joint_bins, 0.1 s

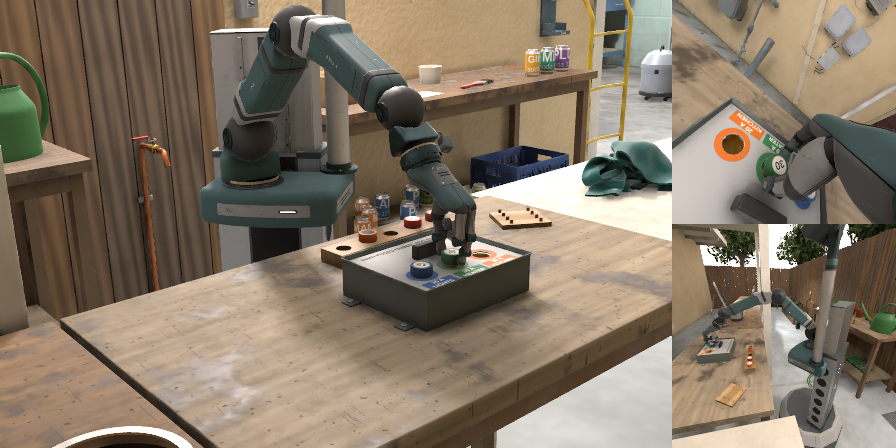R joints -42 40 73 30 -2, 567 484 80, 1 -1 -100, 72 69 0, 22, tips 17 21 125, 14 70 126, 7 44 70. Torso joints 491. Base. Camera 1771 571 511, -93 -21 -30, -21 98 -3

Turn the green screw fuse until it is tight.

128 128 128 128 128 60 122 130 128 133 126 128 128 128 128 128 128 128 128
